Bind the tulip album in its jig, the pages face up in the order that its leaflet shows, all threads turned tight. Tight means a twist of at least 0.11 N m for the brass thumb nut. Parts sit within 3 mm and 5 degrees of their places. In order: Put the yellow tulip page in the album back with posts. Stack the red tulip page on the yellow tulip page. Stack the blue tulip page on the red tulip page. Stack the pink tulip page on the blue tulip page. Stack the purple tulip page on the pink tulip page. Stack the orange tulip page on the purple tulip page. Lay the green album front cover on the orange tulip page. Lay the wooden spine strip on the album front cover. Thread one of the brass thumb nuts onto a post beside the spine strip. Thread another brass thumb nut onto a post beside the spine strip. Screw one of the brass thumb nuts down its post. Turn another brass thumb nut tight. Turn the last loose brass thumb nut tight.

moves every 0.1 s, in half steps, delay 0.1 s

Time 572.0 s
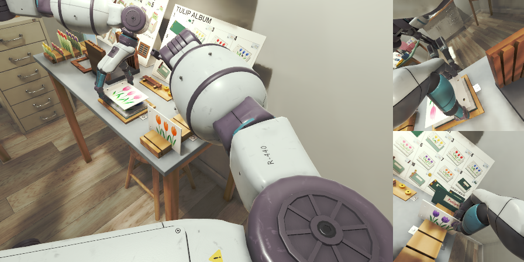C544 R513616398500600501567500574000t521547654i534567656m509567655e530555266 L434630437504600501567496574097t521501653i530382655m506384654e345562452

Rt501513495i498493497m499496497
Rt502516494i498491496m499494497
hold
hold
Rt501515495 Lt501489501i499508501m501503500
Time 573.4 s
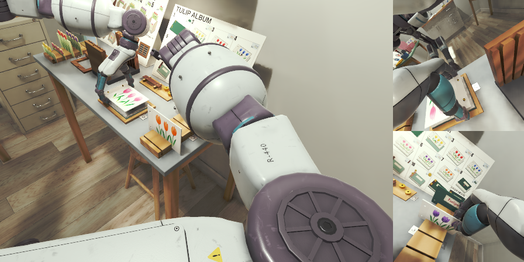C544 R513616398500600501568500574000t522548653i534566655m509567653e530554266 L434632437504600501567497574100t521503653i530381655m506384654e346562452

Lt500500501i500499499m500499500
Lt500501500i500498500m500498500
Lt500505500i500494500m500493500
Lt500506499m500490500
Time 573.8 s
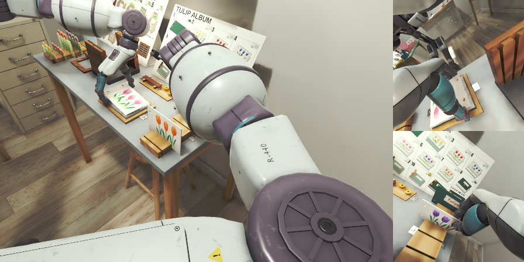C544 R513616398500600501568500574000t521548653i534566655m509567653e530554266 L434632437504600501567496574103t521504654i530379654m506382654e346562452

Lm500493500
Lm500498500
hold
hold
hold
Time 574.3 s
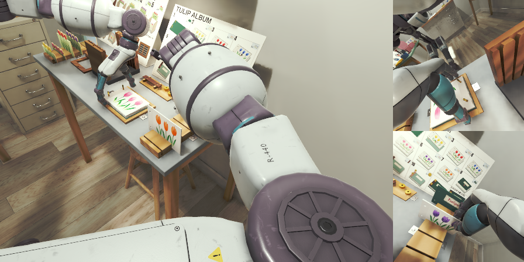C544 R513616398500600501568500574000t521548653i534566655m509567653e530554266 L434632437504600501567496574115t521510653i530375654m506374654e345562452

hold
hold
hold
L502498499
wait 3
R500478500 L500480500t500502500i500498500m500498500
R500456500 L499456498502500499500t500504499i500496499m500495500
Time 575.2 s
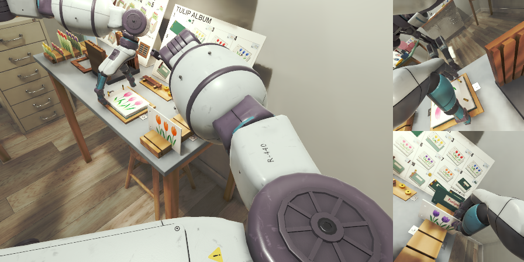C544 R513616397500600500568500574000t521548653i534566655m509567653e530554266 L434632437504600501567496574115t521510653i530374654m506374654e346562452

R498442501 L502438495508500492500e484472498
R495438504497500503500 L504432489516500487500e475468498
R489424515492500508500e489454526 L508432488523502482500e471466497
R483416527486500513500e483450546 L510436487525502478500e471468497
